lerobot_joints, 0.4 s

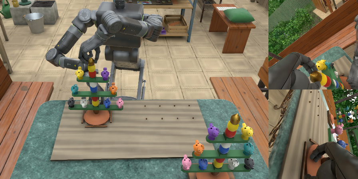R joints 49 33 -58 110 35 -60 -16, 509 -62 46, 49 -15 -86, 33 95 2, 40, tips 14 19 124, 23 74 125, 6 74 125, -10 40 66, -21 39 60. L joints 110 4 -70 41 106 -85 -33, 583 -33 384, -1 0 -100, -24 97 0, 23, tips 15 -27 124, 24 -67 125, 6 -65 125, -11 -43 56, -22 -42 51. Torso joints 249. Base. Camera 1520 296 999, -77 -10 -63, -14 99 2
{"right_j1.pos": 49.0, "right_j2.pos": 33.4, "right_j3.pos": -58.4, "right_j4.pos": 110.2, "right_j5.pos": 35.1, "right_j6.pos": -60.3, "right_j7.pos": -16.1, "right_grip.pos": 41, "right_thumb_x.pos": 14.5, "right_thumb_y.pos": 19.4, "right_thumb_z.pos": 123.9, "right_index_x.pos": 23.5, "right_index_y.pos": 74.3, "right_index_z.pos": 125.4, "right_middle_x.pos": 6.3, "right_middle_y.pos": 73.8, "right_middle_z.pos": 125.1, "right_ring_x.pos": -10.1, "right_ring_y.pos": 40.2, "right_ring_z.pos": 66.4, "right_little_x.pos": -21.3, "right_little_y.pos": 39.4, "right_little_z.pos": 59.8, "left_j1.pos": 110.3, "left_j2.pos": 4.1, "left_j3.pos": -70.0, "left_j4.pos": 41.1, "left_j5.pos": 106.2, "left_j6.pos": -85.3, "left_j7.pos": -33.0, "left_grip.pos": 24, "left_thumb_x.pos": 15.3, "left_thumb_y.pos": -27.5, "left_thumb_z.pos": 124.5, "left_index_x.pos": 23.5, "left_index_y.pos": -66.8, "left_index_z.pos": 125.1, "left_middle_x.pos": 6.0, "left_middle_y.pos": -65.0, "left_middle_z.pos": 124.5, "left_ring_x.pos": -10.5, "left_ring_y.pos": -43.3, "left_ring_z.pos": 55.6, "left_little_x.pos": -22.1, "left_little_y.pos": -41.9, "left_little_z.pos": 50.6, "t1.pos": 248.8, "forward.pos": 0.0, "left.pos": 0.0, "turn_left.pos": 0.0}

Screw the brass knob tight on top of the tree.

{"right_j1.pos": 48.9, "right_j2.pos": 33.0, "right_j3.pos": -58.9, "right_j4.pos": 108.6, "right_j5.pos": 35.2, "right_j6.pos": -60.4, "right_j7.pos": -16.5, "right_grip.pos": 48, "right_thumb_x.pos": 14.5, "right_thumb_y.pos": 19.4, "right_thumb_z.pos": 123.9, "right_index_x.pos": 23.5, "right_index_y.pos": 74.0, "right_index_z.pos": 125.5, "right_middle_x.pos": 7.2, "right_middle_y.pos": 85.8, "right_middle_z.pos": 129.1, "right_ring_x.pos": -10.4, "right_ring_y.pos": 40.3, "right_ring_z.pos": 65.9, "right_little_x.pos": -21.3, "right_little_y.pos": 39.5, "right_little_z.pos": 59.3, "left_j1.pos": 113.3, "left_j2.pos": 10.5, "left_j3.pos": -78.8, "left_j4.pos": 58.5, "left_j5.pos": 97.8, "left_j6.pos": -75.2, "left_j7.pos": 1.6, "left_grip.pos": 29, "left_thumb_x.pos": 15.7, "left_thumb_y.pos": -25.9, "left_thumb_z.pos": 124.6, "left_index_x.pos": 23.6, "left_index_y.pos": -69.8, "left_index_z.pos": 125.4, "left_middle_x.pos": 6.0, "left_middle_y.pos": -67.6, "left_middle_z.pos": 124.4, "left_ring_x.pos": -10.8, "left_ring_y.pos": -43.6, "left_ring_z.pos": 55.5, "left_little_x.pos": -21.4, "left_little_y.pos": -41.1, "left_little_z.pos": 51.2, "t1.pos": 249.5, "forward.pos": 0.0, "left.pos": 0.0, "turn_left.pos": 0.0}
